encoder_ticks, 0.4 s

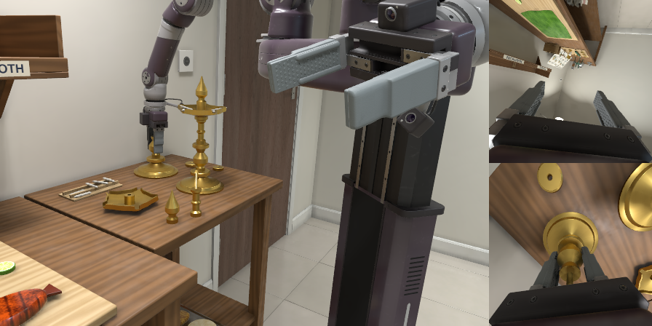R joints 53 64 38 50 1 27 -69, 334 -547 84, 1 -1 -100, -27 96 -1, 43. L joints 84 18 47 122 -74 -74 1, 294 428 376, 94 13 -31, -18 98 -13, 94. Torso joints 908. Base. Camera 447 713 403, -31 -91 -28, -95 30 5
2650,2779,2483,2616,2059,2353,1259,43,3003,2254,2578,3434,1205,1209,2060,94,908,0,0,2048

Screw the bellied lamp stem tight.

2649,2778,2482,2618,2056,2352,1335,33,3003,2254,2578,3434,1204,1209,2060,94,908,0,0,2048
